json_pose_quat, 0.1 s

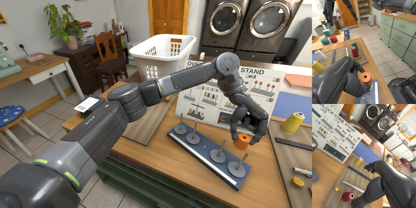R 469 -316 1115, 0 0 -100, 100 0 0, 96, tips 15 -12 123, 21 106 124, 4 106 125, -13 107 122, -28 104 102. L 447 -82 992, -47 -1 -88, -3 100 1, 16, tips 15 -26 124, 15 -69 125, 6 -45 62, -10 -43 56, -22 -42 51. Base. Head 25 35. Camera 119 35 1337, 69 35 -63, 43 -90 -4
{"right": {"position": [0.469, -0.316, 1.115], "rotation": [0.000, 0.707, 0.707, 0.002], "gripper": 0.096, "thumb": [0.015, -0.012, 0.123], "index": [0.021, 0.106, 0.124], "middle": [0.004, 0.106, 0.125], "ring": [-0.013, 0.107, 0.122], "little": [-0.028, 0.104, 0.102]}, "left": {"position": [0.447, -0.082, 0.992], "rotation": [0.243, 0.017, -0.970, 0.001], "gripper": 0.016, "thumb": [0.015, -0.026, 0.124], "index": [0.015, -0.069, 0.125], "middle": [0.006, -0.045, 0.062], "ring": [-0.010, -0.043, 0.056], "little": [-0.022, -0.042, 0.051]}, "base": [0.000, 0.000, 0.000], "head": [0.442, 0.604]}

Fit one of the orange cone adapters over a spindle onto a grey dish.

{"right": {"position": [0.469, -0.316, 1.114]}, "left": {"position": [0.444, -0.110, 0.980], "rotation": [0.242, 0.004, -0.970, 0.001], "gripper": 0.001, "thumb": [0.016, -0.037, 0.121], "index": [0.017, -0.058, 0.122], "little": [-0.021, -0.041, 0.052]}}
